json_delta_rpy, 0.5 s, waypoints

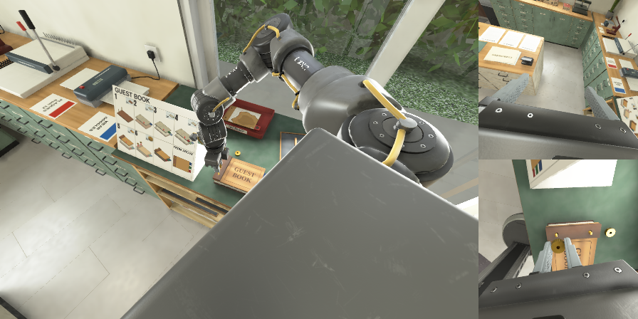R 440 -287 108, 0 0 -100, 51 -86 0, 24. L 399 564 625, 79 26 -56, 31 -95 0, 110. Base. Head -46 56. Camera 100 -50 755, 39 -40 -83, -72 -69 0

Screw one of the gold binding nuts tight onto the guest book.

{"right": {"position": {"x": 0.4, "y": 4.7, "z": 0.3}, "rotation": {"roll": 0.3, "pitch": -0.3, "yaw": 0.2}, "grip": 0.00}, "left": {"position": {"x": -0.5, "y": -0.5, "z": 0.0}}, "base": {"forward": 0.5, "left": 0.0, "turn_left": 0.0}, "head": {"pan": 0.1, "tilt": 0.0}}
